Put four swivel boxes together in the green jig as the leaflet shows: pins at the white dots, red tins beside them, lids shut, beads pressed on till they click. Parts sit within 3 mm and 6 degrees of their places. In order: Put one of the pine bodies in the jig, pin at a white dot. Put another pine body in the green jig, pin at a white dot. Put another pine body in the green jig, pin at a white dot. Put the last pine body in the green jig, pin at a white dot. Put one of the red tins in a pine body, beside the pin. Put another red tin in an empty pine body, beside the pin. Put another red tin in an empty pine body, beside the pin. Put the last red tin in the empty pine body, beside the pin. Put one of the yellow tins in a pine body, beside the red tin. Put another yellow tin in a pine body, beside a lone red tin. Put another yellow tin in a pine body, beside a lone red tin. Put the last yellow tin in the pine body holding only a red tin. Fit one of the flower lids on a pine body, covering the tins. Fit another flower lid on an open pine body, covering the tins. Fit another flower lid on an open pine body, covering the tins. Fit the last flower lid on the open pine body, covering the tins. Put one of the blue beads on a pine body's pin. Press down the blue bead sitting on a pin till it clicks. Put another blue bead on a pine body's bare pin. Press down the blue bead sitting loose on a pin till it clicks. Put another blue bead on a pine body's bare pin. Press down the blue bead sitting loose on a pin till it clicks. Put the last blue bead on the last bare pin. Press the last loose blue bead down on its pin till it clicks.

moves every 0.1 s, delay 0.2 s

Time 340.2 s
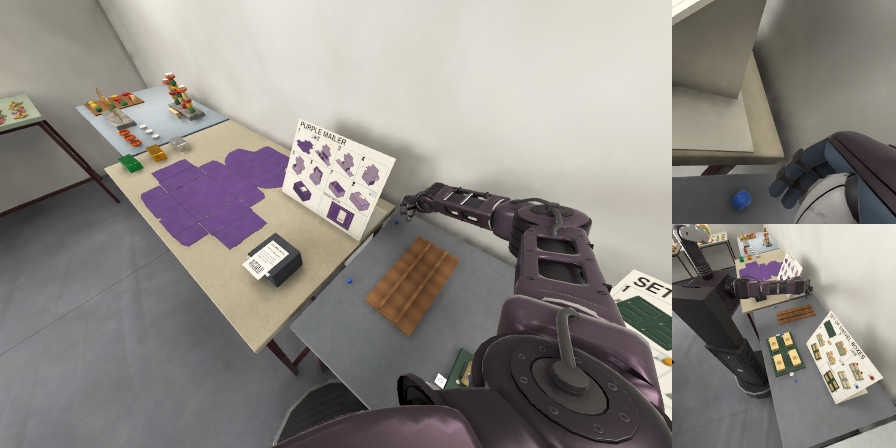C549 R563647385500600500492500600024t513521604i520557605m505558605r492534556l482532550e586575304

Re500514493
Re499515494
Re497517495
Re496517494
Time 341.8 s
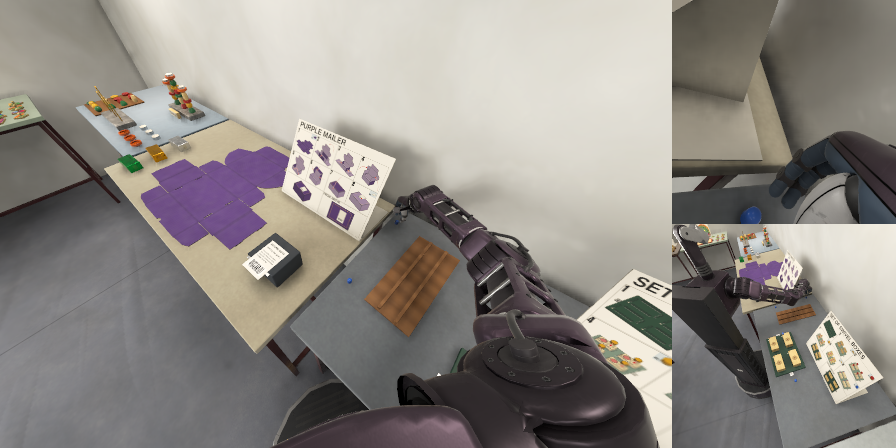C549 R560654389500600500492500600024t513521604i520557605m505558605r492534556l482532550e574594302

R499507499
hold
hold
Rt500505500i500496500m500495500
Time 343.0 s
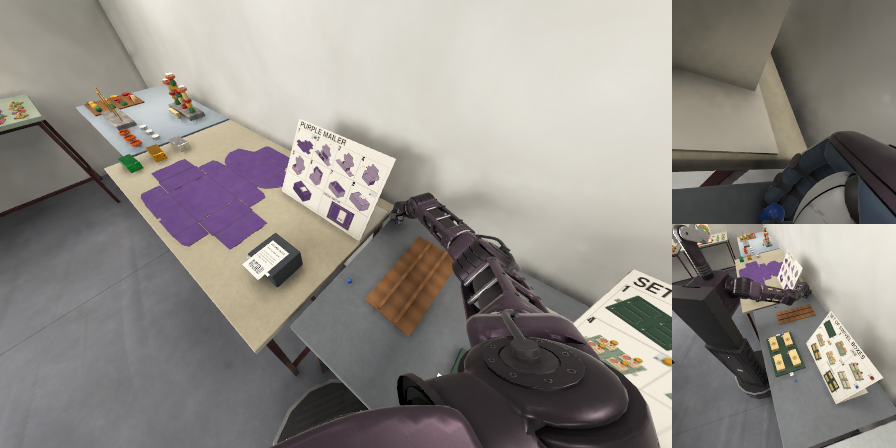C549 R559659390501600501492500600011t513528605i520551605m505550605r492534556l482533550e571596303

Rl501500498
Rt500505499r500500498
Rr500500498l500500498
Rr500500498l500500498
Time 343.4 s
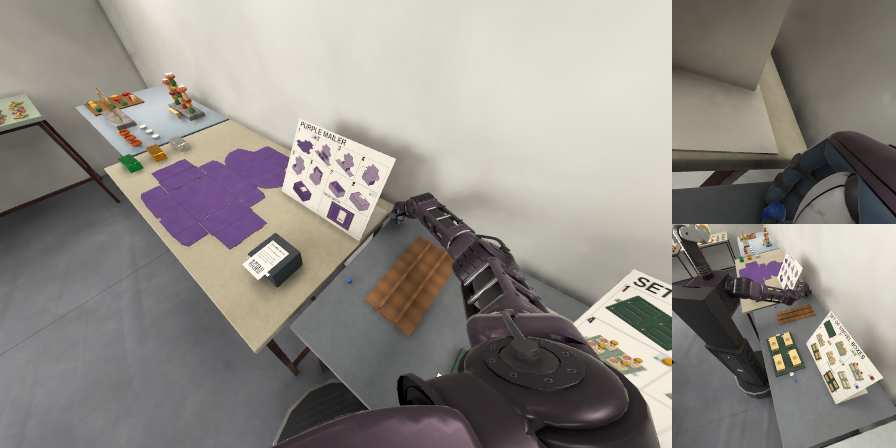C549 R559659390501600501492500600008t513529604i520550605m505550605r492534553l483533547e571596303

R499497499
R499487499r500500498l500501498
R500475498
R500464493
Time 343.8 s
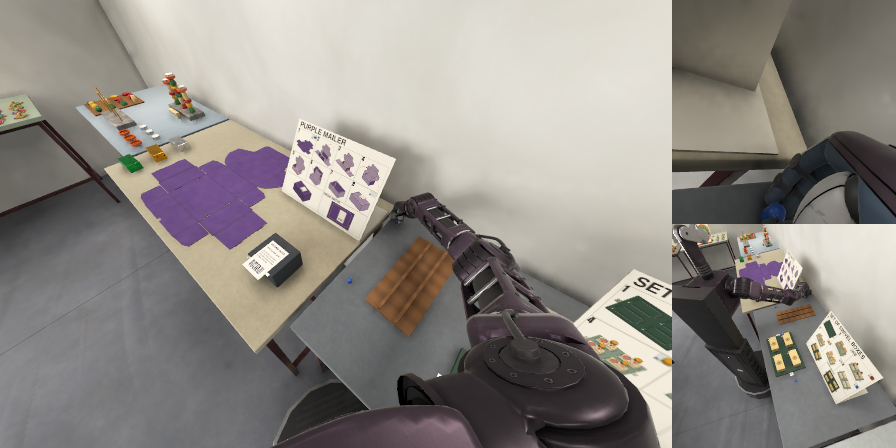C549 R559658390501600500492500600008t513529604i520550605m505550605r492534551l482533545e573595303

R501458485
R502462471t501506498r500501499l500501500
R503471460
R504483457
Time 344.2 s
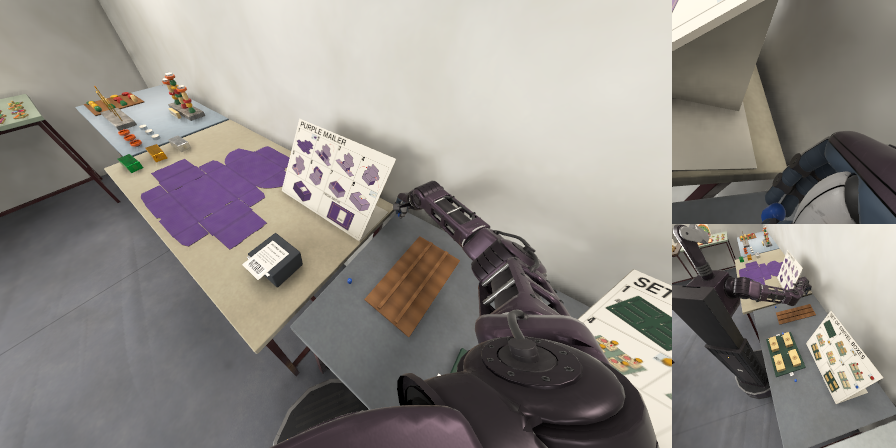C549 R560641384501600501492499600008t513529604i520550605m505550605r492534549l482534544e585590297

R503493460
R501499467
R500500475
R500500486
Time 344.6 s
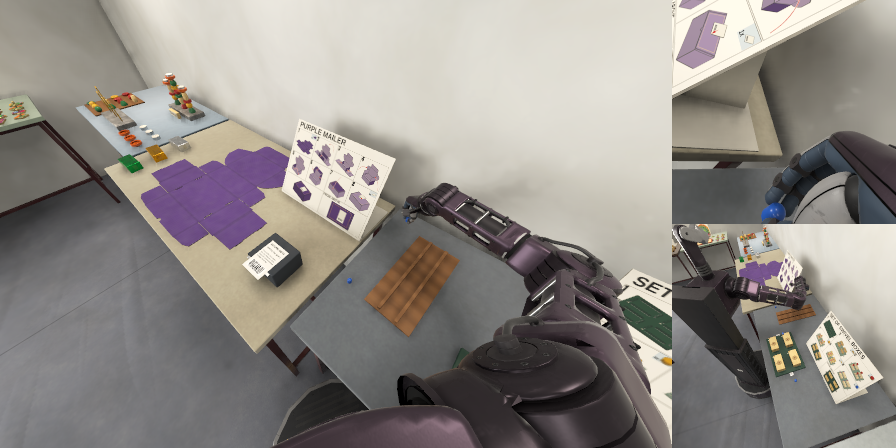C549 R561637368501600501492499600008t513529604i520550605m505550605r492535549l482535544e597583287

hold
hold
hold
R499500499
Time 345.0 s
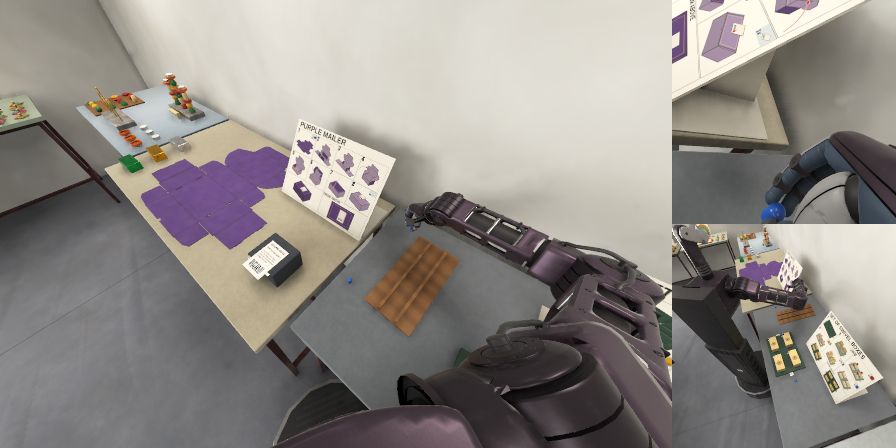C549 R561637365501600501492499600008t513529604i520550605m505550605r492535549l482535544e599581285

hold
B499502495
B499505487
B498508478
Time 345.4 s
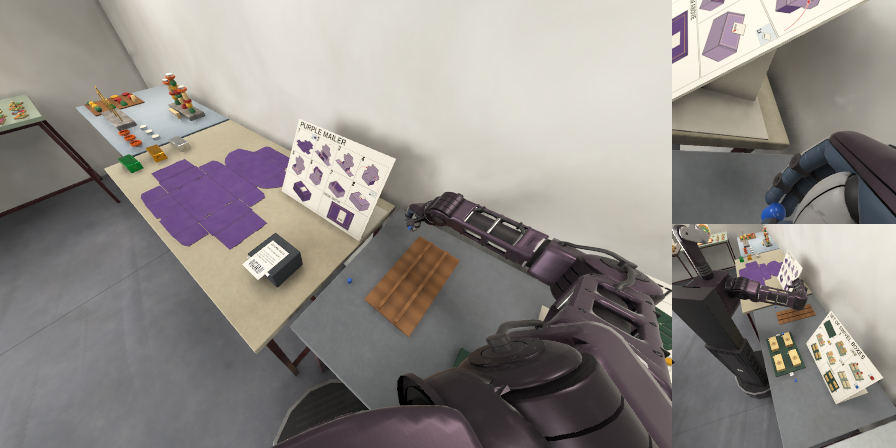C549 R561637364501600501492500600008t513529604i520550605m505550605r492535549l482535544e599581285

B497512469
B496515460
B496518452
B495521444
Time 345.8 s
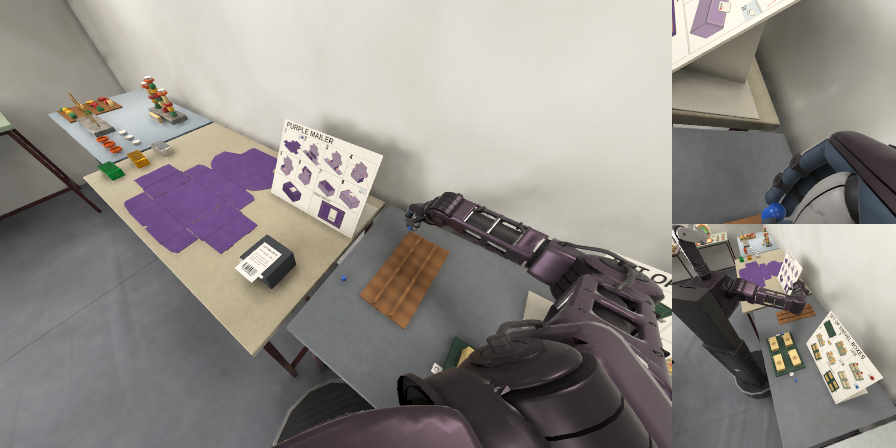C549 R561637364501600501492500600008t513529604i520550605m505550605r492535549l482535544e599581285

B495523438
B494525432
B494527429
B494528425
